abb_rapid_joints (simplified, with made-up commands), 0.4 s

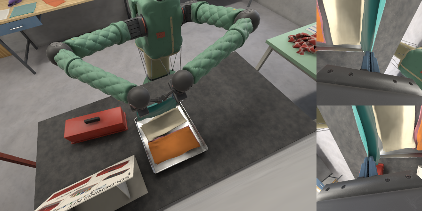R joints 120 55 -115 97 118 -105 -51, 725 -398 149, -35 -1 -94, 94 0 -35, 3. L joints 108 6 -98 78 127 -94 -19, 723 -206 148, -34 1 -94, -94 0 34, 2. Torso joints 452. Base. Camera 1146 -420 805, -52 14 -84, 38 92 -8
T_ROB_R: MoveAbsJ [120.1,55.3,-115.1,96.8,118.4,-104.6,-51.0], v10, fine, tool0;
T_ROB_R: g_MoveTo 2.5;
T_ROB_L: MoveAbsJ [107.9,5.5,-98.3,78.4,127.1,-93.9,-18.9], v10, fine, tool0;
T_ROB_L: g_MoveTo 2.0;
Set_torso [452.3];
Set_base [0.0,0.0,0.0];

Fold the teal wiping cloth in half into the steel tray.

T_ROB_R: MoveAbsJ [120.1,55.2,-115.1,96.9,118.5,-104.6,-50.8], v10, fine, tool0;
T_ROB_R: g_MoveTo 3.0;
T_ROB_L: MoveAbsJ [107.9,5.8,-98.3,78.6,127.1,-93.9,-18.9], v10, fine, tool0;
T_ROB_L: g_MoveTo 0.0;
